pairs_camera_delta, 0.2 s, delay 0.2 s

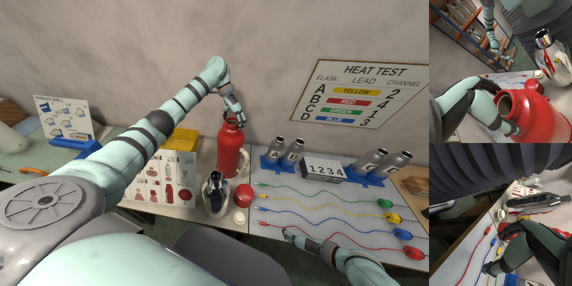R 305 351 541, 16 24 96, -95 -22 22, 60, tips 12 3 104, 18 76 106, 4 76 106. L 74 -85 593, 2 67 74, -70 -52 49, 70, tips 12 2 104, 18 -81 105, 3 -81 105. Base. Head 23 46. Camera 745, -1 -67 -74

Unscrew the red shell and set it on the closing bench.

R: position x=+0 y=+0 z=+0 grip=+1 thumb thumb_x=+0 thumb_y=+0 thumb_z=+0 index index_x=+0 index_y=-1 index_z=+0 middle middle_x=+0 middle_y=+0 middle_z=+0 | L: position x=-1 y=+0 z=+0 rotation rx=+0.0 ry=-0.3 rz=-0.1 grip=-11 thumb thumb_x=+0 thumb_y=-7 thumb_z=+0 index index_x=+0 index_y=+5 index_z=+0 middle middle_x=+0 middle_y=+5 middle_z=+0 | base forward=+0 left=+0 turn_left=+0.0
